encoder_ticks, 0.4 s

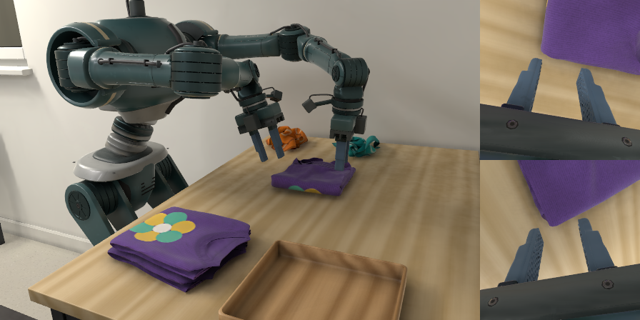R joints 90 9 -98 113 -112 87 23, 374 37 887, 33 1 -94, 94 -12 33, 40. L joints 94 8 -105 61 101 -85 -125, 546 50 885, -7 6 -100, -7 100 7, 40. Torso joints 353. Base. Camera 760 -880 1203, -44 84 -31, 89 45 -4
3070,2149,929,3333,772,3039,2306,40,3117,2141,852,2740,3200,1085,625,40,353,0,0,2048

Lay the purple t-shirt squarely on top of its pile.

3032,2164,951,3326,760,3047,2481,40,3120,2132,833,2742,3207,1097,633,40,353,0,0,2048
